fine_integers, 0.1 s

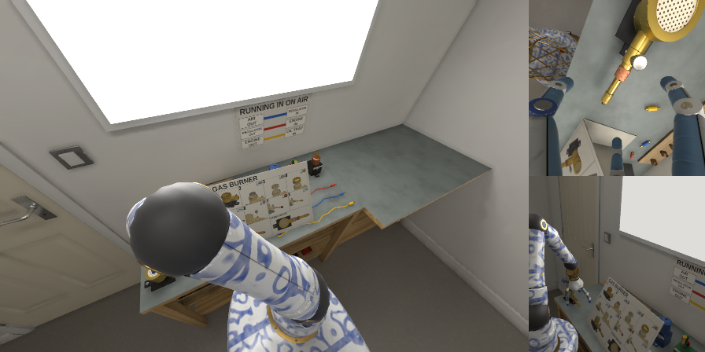R 363 260 87, 16 0 -99, 99 0 16, 136, tips 0 -76 148, 66 38 149, -65 38 148. Base. Camera 13 117 759, 64 -29 -71, -42 -91 0
36298,26005,8735,21379,21360,1718,13567,0,-7561,14760,6611,3815,14856,-6535,3794,14830,0,0,0

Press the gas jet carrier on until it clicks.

35908,27736,12265,21831,21806,797,13293,0,-7339,14832,6281,3668,14931,-6209,3548,14906,0,9,3
